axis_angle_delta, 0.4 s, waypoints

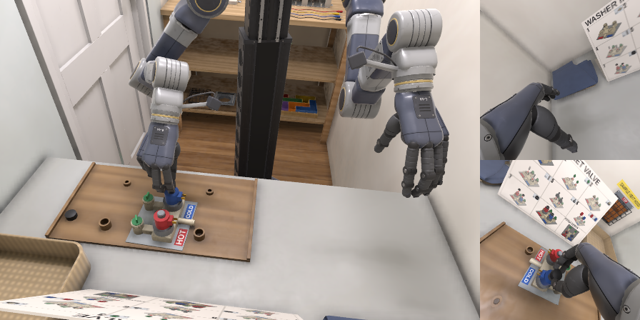R 424 -336 114, 0 0 -100, 94 -34 0, 17, tips 15 29 124, 24 61 126, 6 61 125, -10 43 56, -22 42 51. L 582 81 256, 1 -1 -100, -100 2 -2, 96, tips 15 12 123, 21 -106 124, 4 -106 125, -13 -107 122, -28 -104 102. Base. Camera 965 -286 657, -73 15 -67, 17 99 4

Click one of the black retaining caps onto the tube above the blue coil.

right position: -0.1 0.0 -0.8; rotation: 0.26 -0.96 -0.01 1.1; gripper: 0.3; thumb: 0.3 2.2 -0.7; index: -0.3 -1.3 -0.4; middle: 0.0 -0.8 -0.4; ring: 0.0 -0.1 0.0; little: 0.1 0.0 0.0
left position: 0.0 0.0 0.0
base: 0.0 0.0 0.0
